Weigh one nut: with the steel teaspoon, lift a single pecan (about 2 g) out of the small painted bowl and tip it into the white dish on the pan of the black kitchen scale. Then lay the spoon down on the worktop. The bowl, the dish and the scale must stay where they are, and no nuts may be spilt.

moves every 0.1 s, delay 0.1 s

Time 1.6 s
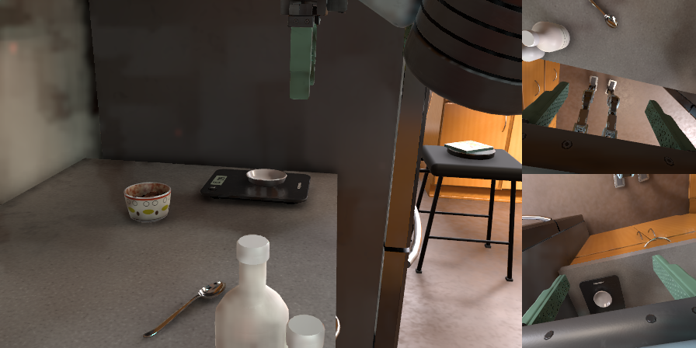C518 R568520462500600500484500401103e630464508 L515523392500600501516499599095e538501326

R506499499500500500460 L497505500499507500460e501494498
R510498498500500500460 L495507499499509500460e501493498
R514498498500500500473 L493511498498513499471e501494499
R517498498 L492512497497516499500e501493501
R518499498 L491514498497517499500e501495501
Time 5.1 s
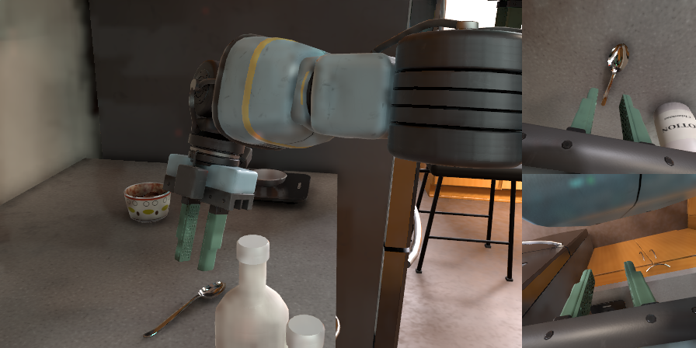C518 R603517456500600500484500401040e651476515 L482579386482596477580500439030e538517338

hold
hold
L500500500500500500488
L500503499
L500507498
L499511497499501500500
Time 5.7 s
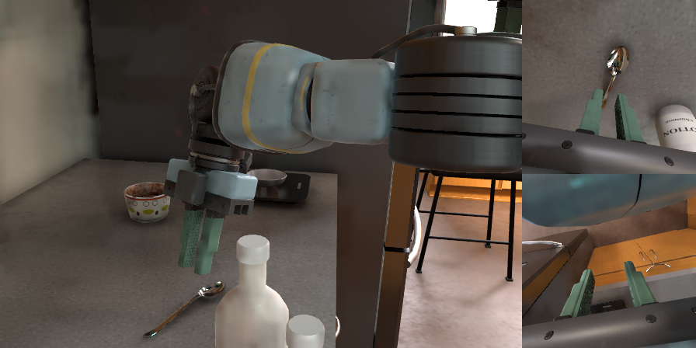C518 R603517456500600500484500401040e651476515 L482580386482596477580501439018e538518338

L499515497
L499517497500501499500
L499517497
L500515498
L500512500
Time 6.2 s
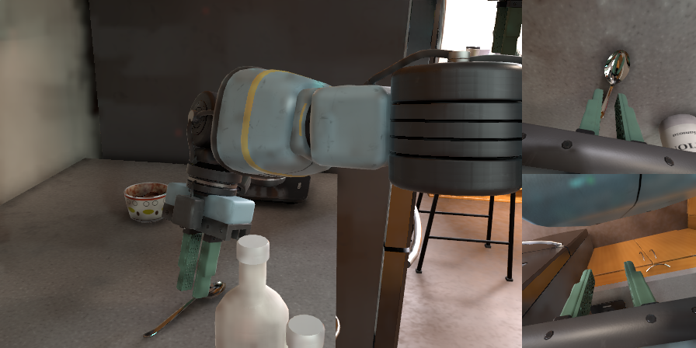C518 R603517456500600500484500401040e651476515 L482588385482596477579499438018e538522338

L500508500
L500505500
hold
hold
L500500500500500500482
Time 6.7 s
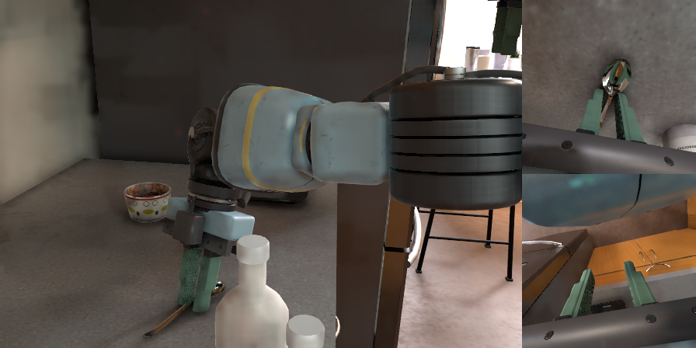C518 R604517456500600500484500401040e651476515 L482592385482596477579499438018e539525338

hold
hold
hold
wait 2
L500497500
L500494500500499500500
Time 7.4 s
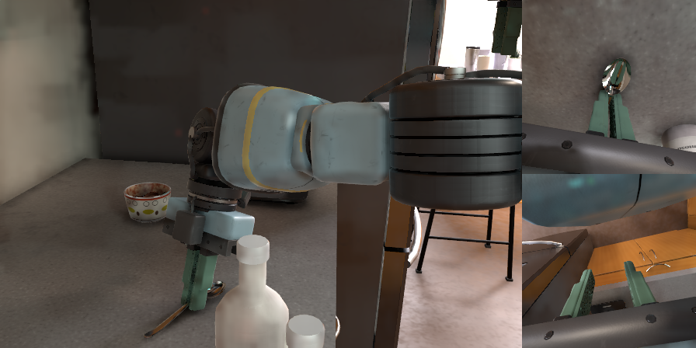C518 R603517456500600500484500401040e651476515 L482592385482596476579499438005e539525338

L501490501500497500500
L502487502501495500500
L503484503502491500500
L503484504502487500500
L504484505502484499500
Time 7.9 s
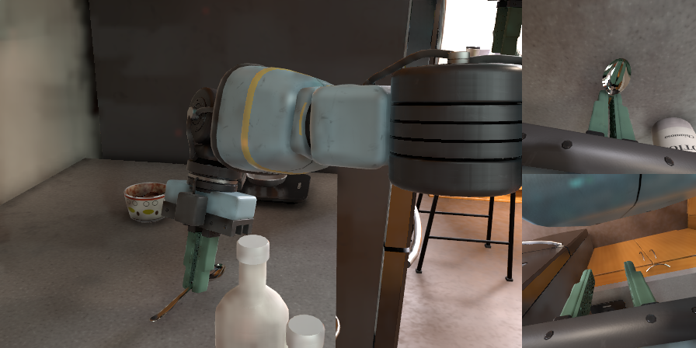C518 R603517456500600500484500401040e651476515 L483585385485596477585501448005e539522338

L505486506502483499500
L505486507502482500500e502491510
L505486506502482500500e502491510
L505486506502482499500
L505486506503482499500
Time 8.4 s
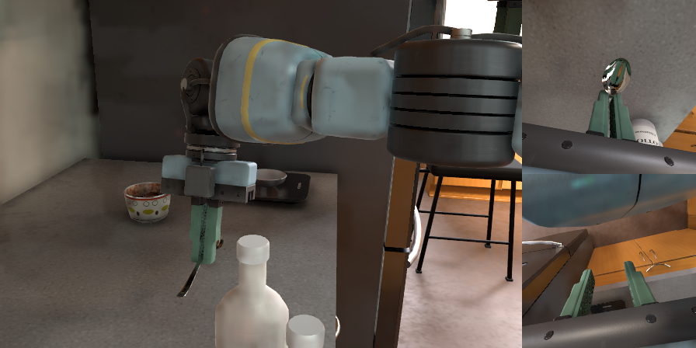C518 R603516456500600500484500401040e651476515 L485577389494597477598501479005e540518343

L506488506503482500500
L505488506502482500500
L504489506502482500500
L504490507503483500500
L505492507503483501500
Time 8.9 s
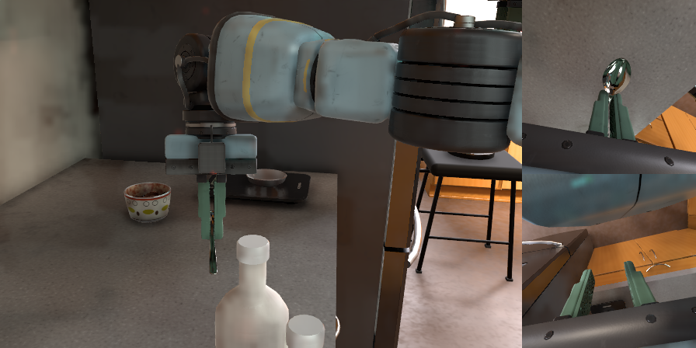C518 R603517456500600500484500401040e651476515 L488570392502598481599501514005e541516347

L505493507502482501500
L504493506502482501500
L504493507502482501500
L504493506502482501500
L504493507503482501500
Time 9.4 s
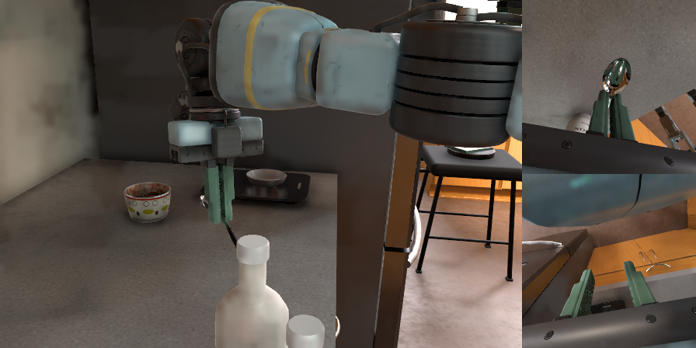C518 R603517456500600500484500401040e651476515 L490566396506599487588501547005e541514348

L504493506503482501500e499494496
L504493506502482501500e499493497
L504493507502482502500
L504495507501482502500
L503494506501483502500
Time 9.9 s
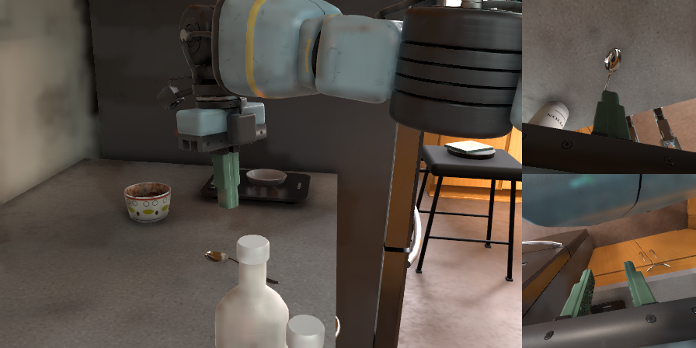C518 R604517456501600500484500401040e651476515 L493563399507600493570500572000e541512346

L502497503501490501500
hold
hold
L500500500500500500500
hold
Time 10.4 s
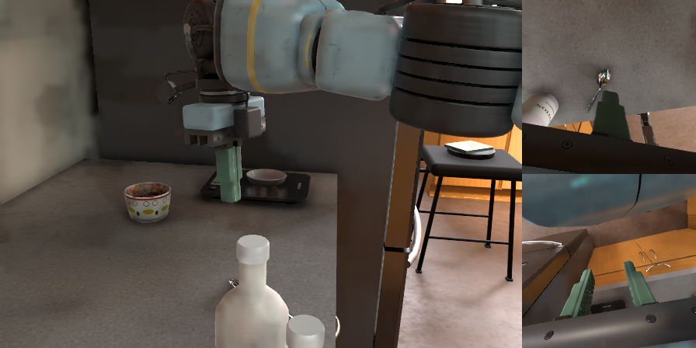C518 R603517456500600500484500401040e651476515 L493561401506600495557501582000e540511345

L500500500500500500530
L501502498500501499500
L503505497499502499500
L505509494498502498500
L508513491497503496500
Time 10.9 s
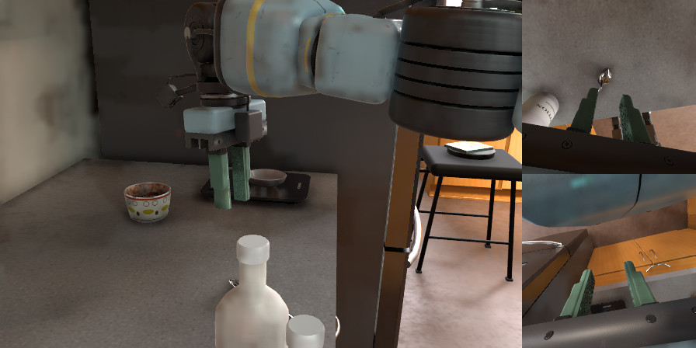C518 R603517456500600500484500401040e651476515 L494562400507600494558501581030e540512344

L510517488496504495500
L511520486496505495500
L512522485496506494500
L512521485496506494500
L511518487496505495500
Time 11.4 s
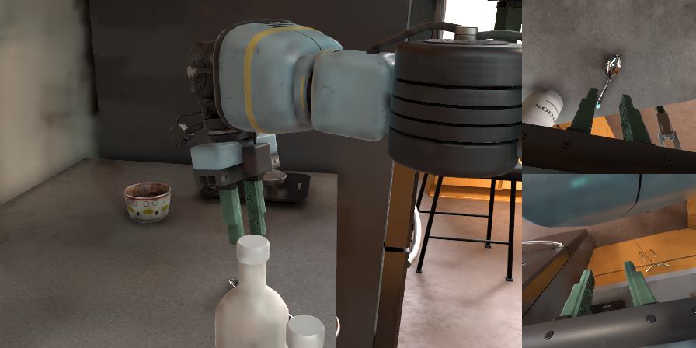C518 R603517456500600500484500401040e651476515 L500573392516598486566501575030e539518339

L509514489496504495500
L507511493497503496500
L505507496499502498500
L502503497
hold
